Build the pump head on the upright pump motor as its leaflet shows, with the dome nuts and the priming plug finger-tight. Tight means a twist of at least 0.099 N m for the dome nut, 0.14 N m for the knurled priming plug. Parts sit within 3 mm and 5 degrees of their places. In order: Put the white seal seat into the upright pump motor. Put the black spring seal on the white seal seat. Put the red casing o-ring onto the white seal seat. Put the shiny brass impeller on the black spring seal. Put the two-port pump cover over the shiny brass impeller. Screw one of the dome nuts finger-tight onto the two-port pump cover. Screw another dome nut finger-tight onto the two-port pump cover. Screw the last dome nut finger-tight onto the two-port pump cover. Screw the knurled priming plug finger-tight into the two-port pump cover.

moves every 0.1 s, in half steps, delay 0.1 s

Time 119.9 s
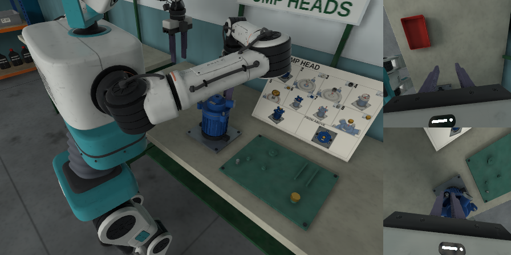C539 R538618447500600500534500406021e544547372 L488603504500600500571500570052e413534512

R500500500500384498500
R500498500500392500479
R500500498498434500500
R502502500498478500500
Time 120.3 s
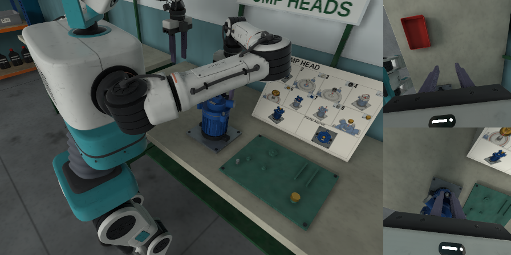C539 R538618447500600500591500459021e544548372 L488603504500600500571500570052e413534512

R500500502500496500500
hold
hold
hold
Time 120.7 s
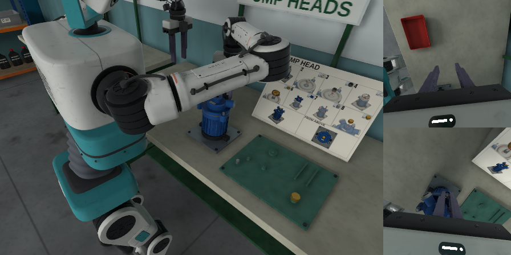C539 R538618447500600500593500463012e544548372 L488603504500600500571500570052e413534512

hold
R500500498500550500500
R500500498500598500500
R500500498500614500500e498486498
R502500498500616500500
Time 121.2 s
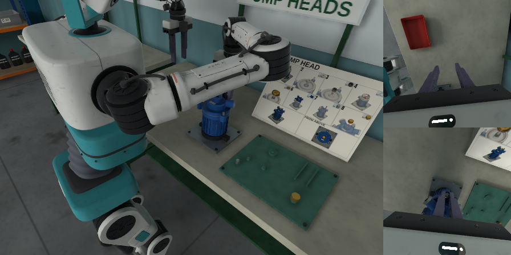C539 R538619447500600500566500425012e544546372 L488603504500600500571500570052e413534512

R502500498500616500500
R502500498500616500500
R502500498500618500500e496484498
R502500498500618500500
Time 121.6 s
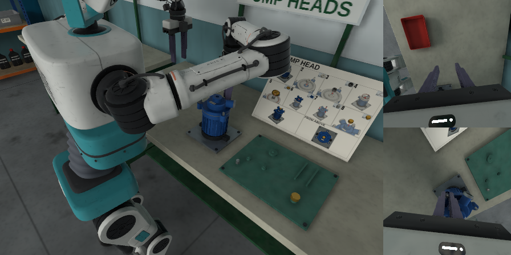C539 R538619447500600500486500401012e543544372 L488603504500600500571500570052e413534512

R502500498500618500500
R502500498500616500500
R502500498500616500500e494480500
R500500498500618500500
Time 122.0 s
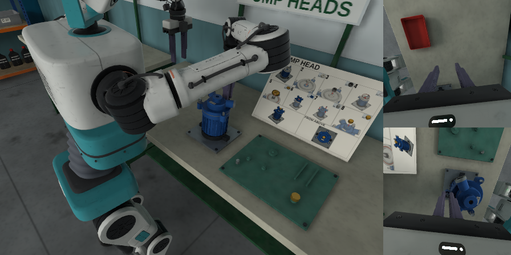C539 R538619447500600500415500447012e542541373 L488603504500600500571500570052e413534512

R500500498500618500500
R500500498500616500500
R500500498500616500500
R500500498500616500500
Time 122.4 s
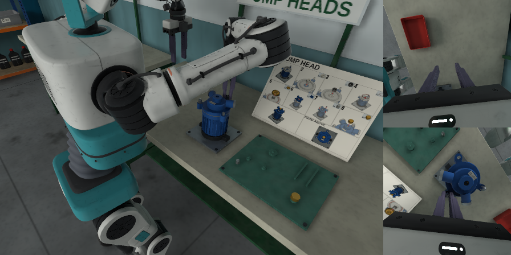C539 R538619447500600500405500532012e541538373 L488603504500600500571500570052e413534512

R500500498500616500500e490476503
R500500498500616500500
R500500498500616500500
R500500498500616500500
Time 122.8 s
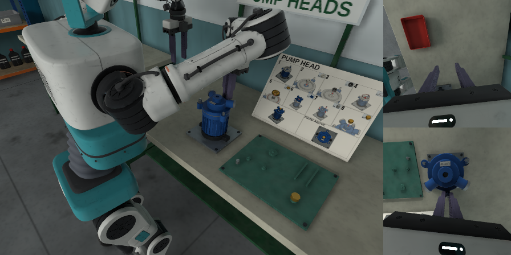C539 R538619447500600501463500593012e539533374 L488603504500600500571500570052e413534512

R500500498500616500500
R500500498500616502500e485476509
R500500498500616502500
R500500498500608500510
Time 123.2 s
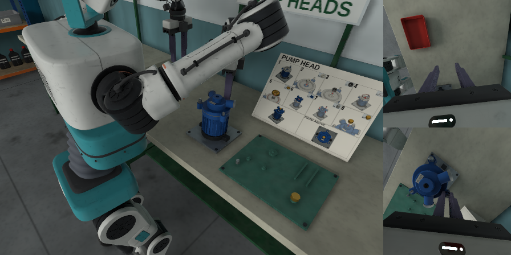C539 R538619447500600501538499592012e537530375 L488603504500600500571500570052e413534512

R500500498498566500509
R500500498498524500500
R500498500500504500500
R500498502500492500500
